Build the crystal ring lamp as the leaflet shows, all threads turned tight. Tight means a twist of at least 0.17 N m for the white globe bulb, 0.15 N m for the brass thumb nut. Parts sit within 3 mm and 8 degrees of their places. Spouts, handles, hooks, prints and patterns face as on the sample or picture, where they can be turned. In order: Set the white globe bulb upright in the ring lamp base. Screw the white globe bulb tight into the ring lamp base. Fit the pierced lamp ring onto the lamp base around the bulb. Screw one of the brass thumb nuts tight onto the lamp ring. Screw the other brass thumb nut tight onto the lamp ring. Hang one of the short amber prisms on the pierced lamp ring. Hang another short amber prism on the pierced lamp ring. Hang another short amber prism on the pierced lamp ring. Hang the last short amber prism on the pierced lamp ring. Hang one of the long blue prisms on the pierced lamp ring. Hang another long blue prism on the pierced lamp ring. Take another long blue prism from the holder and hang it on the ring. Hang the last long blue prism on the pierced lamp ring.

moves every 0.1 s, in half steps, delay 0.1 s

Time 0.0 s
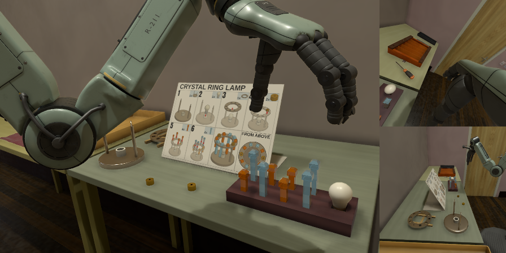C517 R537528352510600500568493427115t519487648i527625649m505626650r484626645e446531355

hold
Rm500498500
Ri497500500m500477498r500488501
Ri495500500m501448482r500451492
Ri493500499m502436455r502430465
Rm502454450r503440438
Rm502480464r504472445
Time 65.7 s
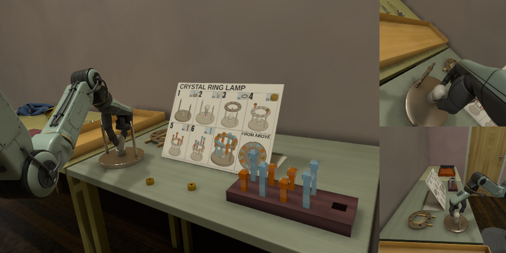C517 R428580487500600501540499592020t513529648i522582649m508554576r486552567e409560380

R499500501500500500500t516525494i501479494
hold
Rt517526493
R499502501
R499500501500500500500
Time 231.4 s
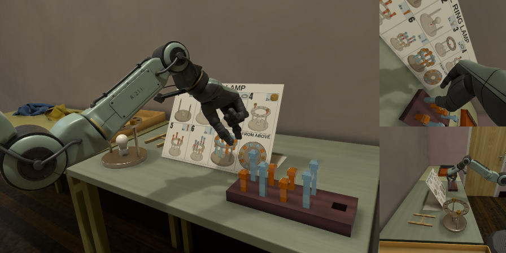C517 R523564423536589473560500580014t519533648i521579650m508552590r487548580e427543362

R575524448495500491500
R560532459496500493500
R534538478497500494500
R510534493
R500518500
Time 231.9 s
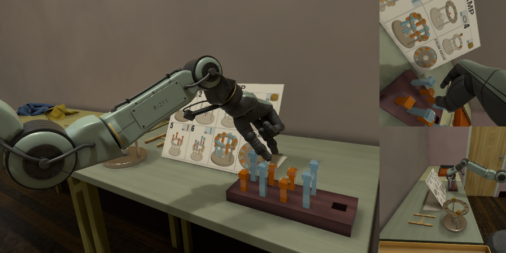C517 R544572409542585468559501581014t519533648i521579650m508552590r487548580e434540357

hold
hold
hold
hold
R500510500
R500518500
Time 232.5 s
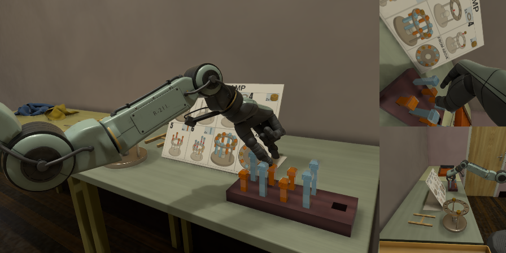C517 R544574409543585468559500581014t519533648i521579650m508552590r487548580e433541357

R500522500
R500520500501498499500t500502500i500497500
R500518500t500505500i500494500
R500514500500500500500
R500506500t500504500
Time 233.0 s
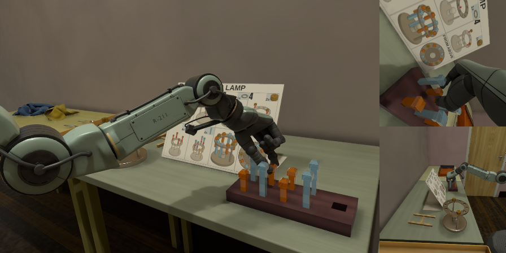C517 R544580409543585469559500581010t519535648i521576651m508552590r487548580e432542356

Rt500501500i500497499
Rt500504499i501493498m500500498r500500498
Rt501508498i502490497m500499496r500500496
Rt501509497i502490497
Rt501510497m500500496r500500496
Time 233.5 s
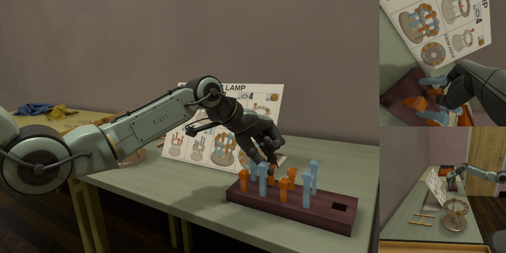C517 R544580409543585469559500581006t519537649i521572650m508552588r487548578e432542356

Ri501490497m500500496r500500497
Rm500500496r500500497
R500496500m500500496r500501497
R500480500
R500460500m500500496r500501497
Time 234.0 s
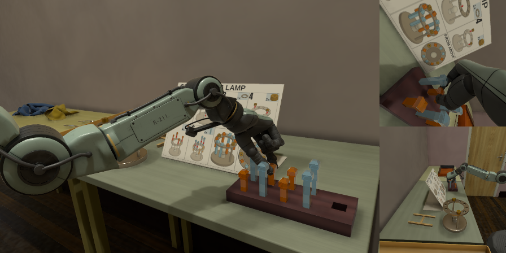C517 R544580409543585469559500581005t519538648i521572650m508552582r487549573e432542356

R500442500
R500432500m500501497r500501497
R500430500
R500432500
R499430501m500501499r500502499
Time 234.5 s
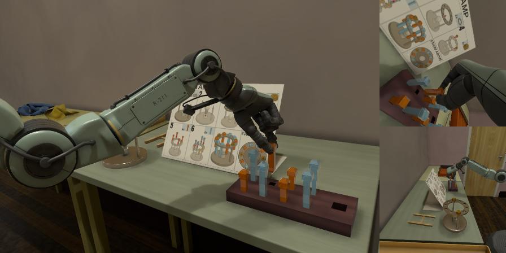C517 R544565409543585469559500581005t519538648i521572650m509553577r487550568e434540358

R494432503500498500500
R476440512500494500500
R454450525499488501500
R431468538499482501500
R416482548500476500500
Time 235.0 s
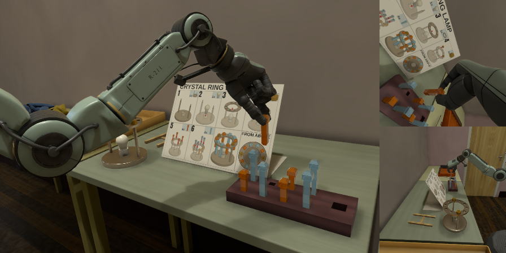C517 R538547412545585471554500584006t519538648i521572650m509554576r487552567e436537360

R408492552500474500500
R408494552499474501500
R407494553500474503500
R407494553500474503500
R408494552499474501500
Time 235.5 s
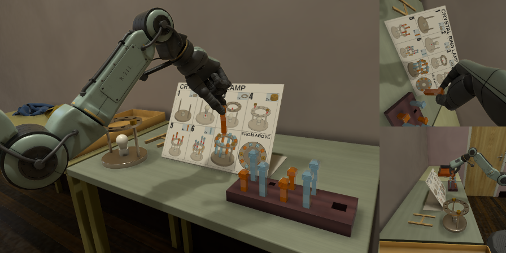C517 R514544427551585483533499595006t519538648i521572650m509554576r487552567e425543363

R408494552500474500500
R408494552501474501500
R408492552500474503500
R408494552500474503500
R410494553500474500500
